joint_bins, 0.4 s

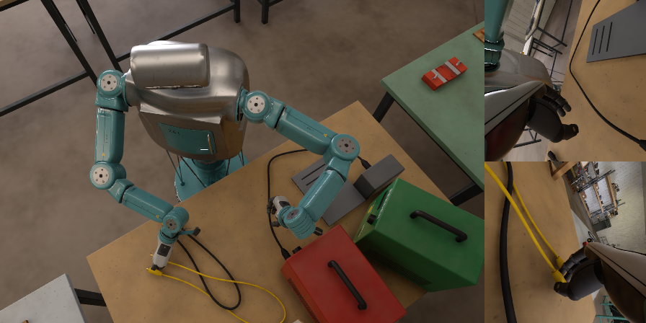R joints 73 1 -85 76 21 -98 72, 559 -21 30, 2 -34 -94, 99 -11 6, 12, tips 15 33 124, 21 61 125, 4 59 125. L joints 76 75 -60 105 120 -107 -136, 374 353 174, 22 -28 -93, 95 27 14, 28, tips 15 -26 124, 21 -69 126, 4 -69 125. Torso joints 267. Base. Camera 706 326 1334, -40 -9 -91, -19 98 -1

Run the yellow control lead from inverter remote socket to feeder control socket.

132 182 124 193 117 143 135 0 127 127 129 128 130 128 128 129 128 128 128 128 128 128 128 128 75 128 128 128 128 128 128 128 128 128 128 128 128 128
